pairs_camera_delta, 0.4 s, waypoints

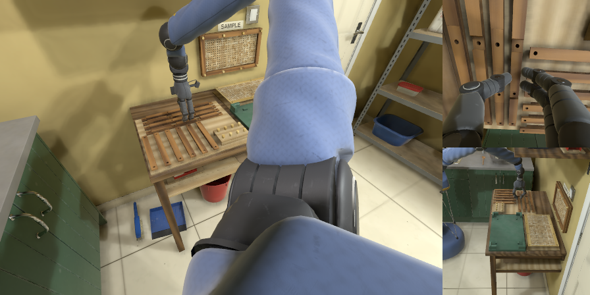R -173 -156 953, 0 74 67, 45 60 -66, 17, tips 0 -21 177, 15 19 178, -15 19 178. Base. Head -63 42. Camera 582, 0 -74 -67

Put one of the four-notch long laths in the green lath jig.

position x=-3 y=+12 z=+10 grip=+1 thumb thumb_x=+0 thumb_y=+0 thumb_z=+0 index index_x=+0 index_y=+0 index_z=+0 middle middle_x=+0 middle_y=+0 middle_z=+0 | base forward=+0 left=+0 turn_left=+0.0
